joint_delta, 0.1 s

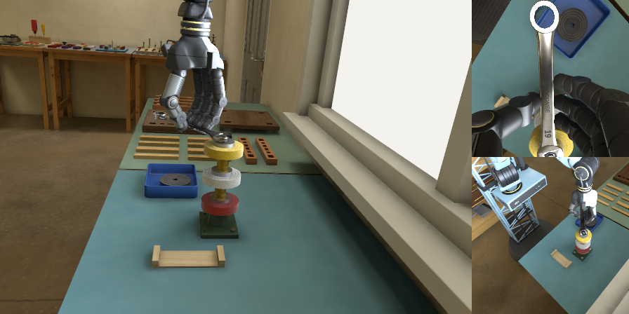R joints 11 19 22 111 -9 52 -21, 633 78 217, -1 0 -100, 80 60 -1, 14, tips 0 -24 175, 30 12 177, 0 14 177, -30 16 177. Torso joints 472. Camera 617 -749 441, 14 93 -34, 99 -12 8

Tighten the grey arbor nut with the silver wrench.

R497503499495500501507486t500524490i500496498m500492497r500489496
